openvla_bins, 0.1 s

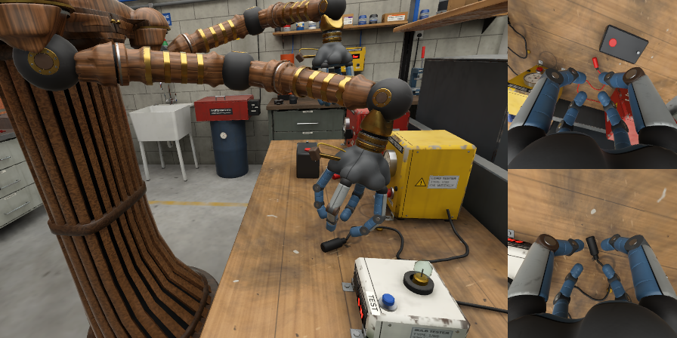R 198 118 627, -24 90 35, 63 -13 76, 60, tips 0 -35 179, 35 0 179, 0 45 179, -42 0 179. L 265 -237 920, 7 95 31, -81 -13 58, 40, tips 0 30 178, 30 0 179, 0 -30 179, -30 0 179. Camera 442, -6 -92 -38

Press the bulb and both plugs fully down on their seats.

129 129 128 127 124 142 74 128 128 128 128 128 128 128 126 128 130 128 128 128 128 128 128 128 128 53 128 128 128 128 128 128 128 128 128 128 128 128
